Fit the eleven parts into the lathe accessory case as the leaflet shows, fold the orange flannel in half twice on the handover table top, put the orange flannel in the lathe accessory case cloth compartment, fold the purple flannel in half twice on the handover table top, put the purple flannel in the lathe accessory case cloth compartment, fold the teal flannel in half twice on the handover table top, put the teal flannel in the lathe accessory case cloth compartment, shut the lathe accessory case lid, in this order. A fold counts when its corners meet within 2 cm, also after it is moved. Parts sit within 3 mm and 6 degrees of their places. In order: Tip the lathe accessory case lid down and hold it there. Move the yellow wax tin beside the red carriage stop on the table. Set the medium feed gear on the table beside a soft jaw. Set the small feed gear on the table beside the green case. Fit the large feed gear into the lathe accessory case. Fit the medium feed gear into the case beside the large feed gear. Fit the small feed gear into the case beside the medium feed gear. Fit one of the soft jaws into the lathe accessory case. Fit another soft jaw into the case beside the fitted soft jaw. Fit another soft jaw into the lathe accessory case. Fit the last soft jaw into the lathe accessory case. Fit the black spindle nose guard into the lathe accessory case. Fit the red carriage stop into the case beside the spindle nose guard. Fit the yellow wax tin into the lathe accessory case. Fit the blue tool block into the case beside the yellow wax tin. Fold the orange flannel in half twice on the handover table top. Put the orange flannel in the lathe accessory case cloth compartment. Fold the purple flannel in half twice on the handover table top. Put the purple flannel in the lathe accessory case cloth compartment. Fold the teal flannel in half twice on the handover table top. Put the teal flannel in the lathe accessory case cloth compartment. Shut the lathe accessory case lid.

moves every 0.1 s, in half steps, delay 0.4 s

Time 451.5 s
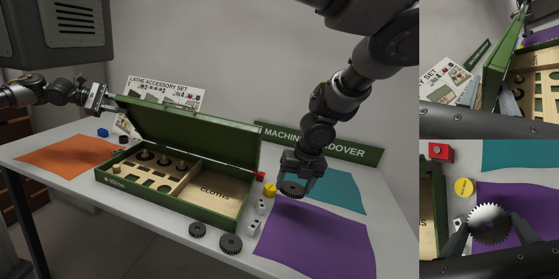C525 R573601389502598517599500487074e567487333 L435564445598518512498563423033e334562386

L521488552470494495500
L521490552470494497500
L519492550470494497500
L519496550470494497500
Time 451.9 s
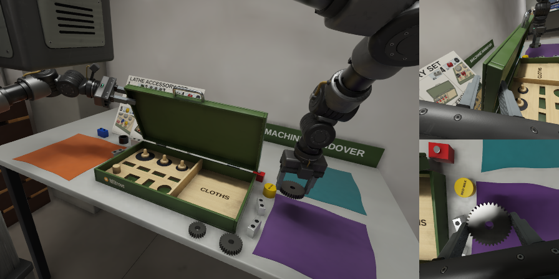C525 R573601389502598517599500487074e567487333 L439559454598518513503548412033e341561396

L518498547472494496500
L516500545474494496500
L515504541474494498500
L514504538476496498500
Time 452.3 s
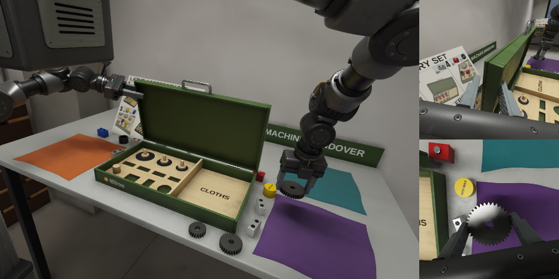C525 R573601389502598517599500487074e567487333 L444557466598517512508525403032e347558405

L513506534478496497500
L513506532480496497500
L512506529480496497500
L509504525484496498500
